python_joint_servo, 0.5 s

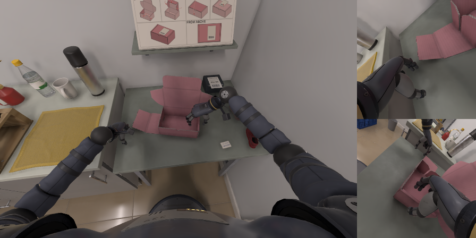R joints 36 30 -39 84 77 -77 -58, 521 -125 78, -1 4 -100, 6 100 3, 59, tips 15 11 124, 23 84 125, 6 84 125, -10 41 73, -22 39 59. L joints 7 41 -28 110 16 -64 44, 490 262 28, 0 -3 -100, -100 -9 0, 68, tips 15 -5 124, 23 -88 126, 6 -88 125, -10 -40 66, -21 -39 59. Torso joints 769. Base. Head -3 54. Camera 124 -4 671, 59 -3 -81, -5 -100 0
right.servo_j([0.634, 0.520, -0.683, 1.465, 1.340, -1.338, -1.016])
right.gripper.move(0.059)
right.move_thumb(0.015, 0.011, 0.124)
right.move_index(0.023, 0.084, 0.125)
right.move_middle(0.006, 0.084, 0.125)
right.move_ring(-0.010, 0.041, 0.073)
right.move_little(-0.022, 0.039, 0.059)
left.servo_j([0.121, 0.715, -0.484, 1.912, 0.282, -1.125, 0.761])
left.gripper.move(0.068)
left.move_thumb(0.015, -0.005, 0.124)
left.move_index(0.023, -0.088, 0.126)
left.move_middle(0.006, -0.088, 0.125)
left.move_ring(-0.010, -0.040, 0.066)
left.move_little(-0.021, -0.039, 0.059)
torso.move(0.769)
base.move(0.000, 0.000, 0.000)
head.move(-0.053, 0.943)

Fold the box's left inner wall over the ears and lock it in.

right.servo_j([0.627, 0.488, -0.692, 1.590, 1.115, -1.257, -0.576])
right.gripper.move(0.062)
right.move_thumb(0.015, 0.008, 0.124)
right.move_index(0.023, 0.086, 0.125)
right.move_middle(0.006, 0.086, 0.125)
right.move_ring(-0.010, 0.041, 0.068)
right.move_little(-0.021, 0.039, 0.058)
left.servo_j([0.121, 0.716, -0.484, 1.910, 0.283, -1.124, 0.761])
left.move_middle(0.006, -0.089, 0.125)
head.move(-0.054, 0.943)
